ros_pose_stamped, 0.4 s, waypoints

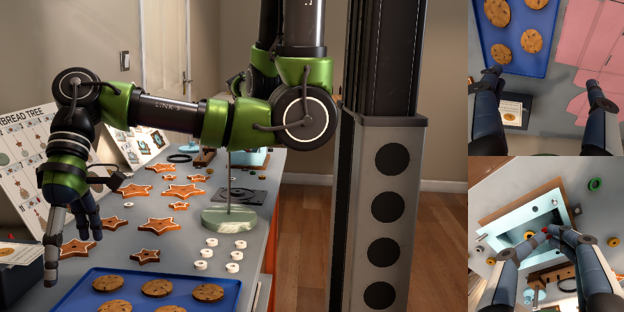R 136 -680 920, 0 0 -100, 47 89 0, 2, tips 0 -9 145, 12 10 146, -12 11 146. L 409 310 983, 0 0 -100, 5 100 0, 126, tips 0 75 145, 12 -74 147, -12 -74 147. Base. Camera 151 960 1302, 2 -97 -25, -100 -2 1
right_pose: {position: {x: 0.1358, y: -0.6798, z: 0.9203}, orientation: {x: -0.240, y: -0.971, z: 0.000, w: 0.001}}
right_gripper: {position: 0.0019}
right_thumb: {thumb_x: 0.0000, thumb_y: -0.0086, thumb_z: 0.1452}
right_index: {index_x: 0.0115, index_y: 0.0102, index_z: 0.1464}
right_middle: {middle_x: -0.0115, middle_y: 0.0105, middle_z: 0.1462}
left_pose: {position: {x: 0.4090, y: 0.3101, z: 0.9826}, orientation: {x: -0.027, y: -1.000, z: 0.000, w: 0.001}}
left_gripper: {position: 0.1261}
left_thumb: {thumb_x: 0.0000, thumb_y: 0.0752, thumb_z: 0.1454}
left_index: {index_x: 0.0115, index_y: -0.0741, index_z: 0.1465}
left_middle: {middle_x: -0.0115, middle_y: -0.0741, middle_z: 0.1466}
base: {forward: 0.0000, left: 0.0000, turn_left: 0.000}

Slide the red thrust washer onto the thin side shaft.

right_pose: {position: {x: 0.1359, y: -0.6800, z: 0.9202}, orientation: {x: -0.240, y: -0.971, z: 0.001, w: 0.000}}
right_gripper: {position: 0.0096}
right_thumb: {thumb_x: 0.0000, thumb_y: -0.0147, thumb_z: 0.1452}
right_index: {index_x: 0.0115, index_y: 0.0142, index_z: 0.1464}
right_middle: {middle_x: -0.0115, middle_y: 0.0145, middle_z: 0.1461}
left_pose: {position: {x: 0.4089, y: 0.3101, z: 0.9826}, orientation: {x: -0.027, y: -1.000, z: 0.000, w: 0.001}}
left_middle: {middle_x: -0.0115, middle_y: -0.0741, middle_z: 0.1465}
base: {forward: 0.0000, left: -0.0001, turn_left: 0.000}
